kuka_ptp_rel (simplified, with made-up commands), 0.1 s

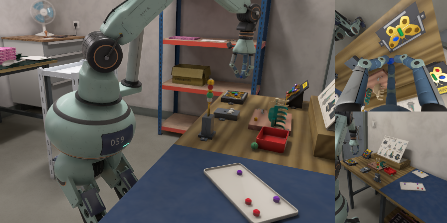R joints -65 36 77 -10 64 26, 235 525 929, -1 -1 -100, 73 69 -2, 14, tips 0 -14 147, 13 8 147, -13 8 147. Torso joints 199. Base. Camera 773 -633 1172, -60 73 -32, 77 64 2

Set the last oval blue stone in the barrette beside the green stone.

PTP_REL {A1 -1.16, A2 2.27, A3 -2.08, A4 -0.07, A5 -0.46, A6 -0.02}
GRIP(0.0)
